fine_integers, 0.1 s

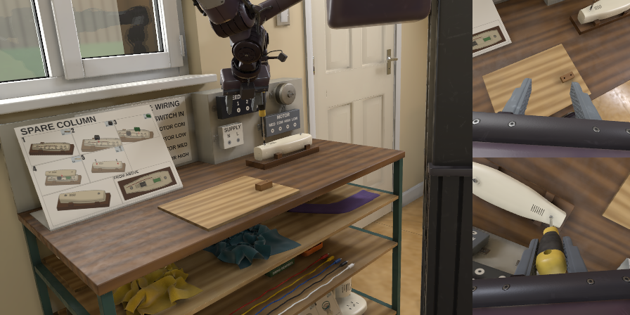R 446 -485 986, 0 -1 -100, -1 100 -1, 33. L 379 -80 1027, 33 -57 -75, -86 -50 0, 55. Base. Camera 17 939 1182, 34 -90 -26, -94 -33 -8
44614,-48541,98646,-176,31402,-109,3267,37861,-8006,102739,22966,-13235,8709,5456,0,0,0

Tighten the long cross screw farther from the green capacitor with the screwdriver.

44616,-48571,98329,7699,30474,-98,51,37881,-8017,102716,22971,-13237,8709,5456,-14,-16,-1
